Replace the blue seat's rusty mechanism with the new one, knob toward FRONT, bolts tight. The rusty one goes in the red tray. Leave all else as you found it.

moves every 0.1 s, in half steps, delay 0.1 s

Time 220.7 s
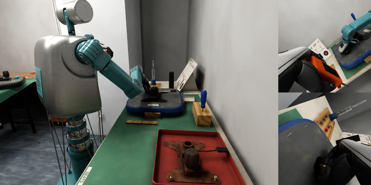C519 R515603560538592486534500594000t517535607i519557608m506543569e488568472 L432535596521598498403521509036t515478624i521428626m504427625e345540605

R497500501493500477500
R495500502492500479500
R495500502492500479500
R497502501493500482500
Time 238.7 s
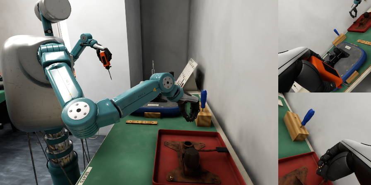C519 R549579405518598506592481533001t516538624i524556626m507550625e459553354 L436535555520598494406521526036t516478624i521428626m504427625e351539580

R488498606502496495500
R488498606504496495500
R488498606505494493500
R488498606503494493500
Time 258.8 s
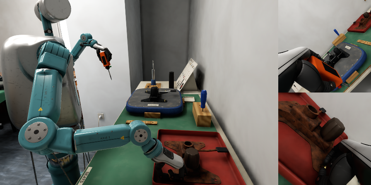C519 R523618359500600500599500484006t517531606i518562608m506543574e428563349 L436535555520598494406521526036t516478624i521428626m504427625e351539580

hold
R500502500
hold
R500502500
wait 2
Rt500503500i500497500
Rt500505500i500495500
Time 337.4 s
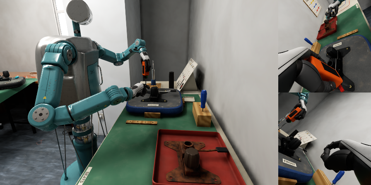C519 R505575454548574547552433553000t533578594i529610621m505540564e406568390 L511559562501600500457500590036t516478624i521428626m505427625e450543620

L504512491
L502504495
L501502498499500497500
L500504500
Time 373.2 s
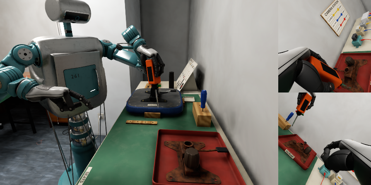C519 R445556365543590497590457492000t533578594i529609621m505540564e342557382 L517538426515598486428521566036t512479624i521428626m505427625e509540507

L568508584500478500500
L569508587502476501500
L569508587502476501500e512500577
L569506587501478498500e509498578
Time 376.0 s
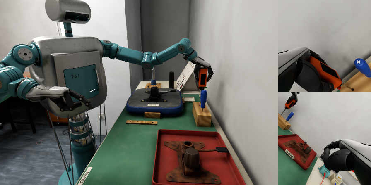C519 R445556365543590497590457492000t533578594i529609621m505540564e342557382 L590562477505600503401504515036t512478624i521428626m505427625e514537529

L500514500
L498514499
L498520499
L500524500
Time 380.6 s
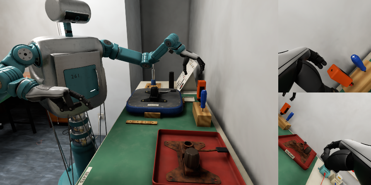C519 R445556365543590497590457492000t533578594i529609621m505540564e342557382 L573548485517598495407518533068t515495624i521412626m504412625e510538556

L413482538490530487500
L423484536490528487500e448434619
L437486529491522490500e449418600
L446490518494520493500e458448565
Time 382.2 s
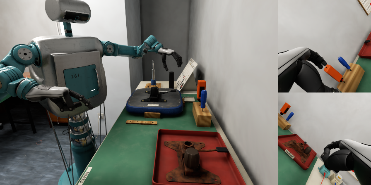C519 R445556365543590496590457492000t533578594i529609621m505540564e342557382 L550543494528594480424534555068t515495624i521412626m504412625e495526584

hold
hold
hold
hold
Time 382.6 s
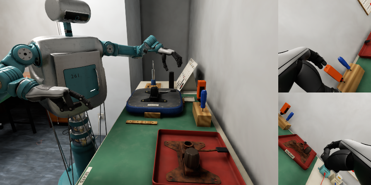C519 R445556365543590496590457492000t533578594i529609621m505540564e342557382 L550543494528594480424534555068t515495624i521412626m504412625e495526584

done
